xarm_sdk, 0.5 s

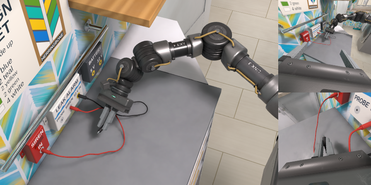R 672 -121 948, 17 77 -62, 98 -22 0, 11. L 516 245 1156, 41 -86 -30, -91 -37 -20, 110. Camera 253 537 2020, 26 -60 -76, -93 -38 -2
right.set_servo_cartesian([672.1, -121.1, 947.7, -179.6, -51.9, 76.8])
right.set_gripper_position(81)
left.set_servo_cartesian([515.8, 244.9, 1155.6, -146.4, -68.9, -99.9])
left.set_gripper_position(850)

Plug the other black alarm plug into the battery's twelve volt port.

right.set_servo_cartesian([684.6, -174.4, 973.6, -179.9, -52.1, 55.4])
right.set_gripper_position(0)
left.set_servo_cartesian([516.1, 245.4, 1155.3, -146.4, -68.8, -99.8])
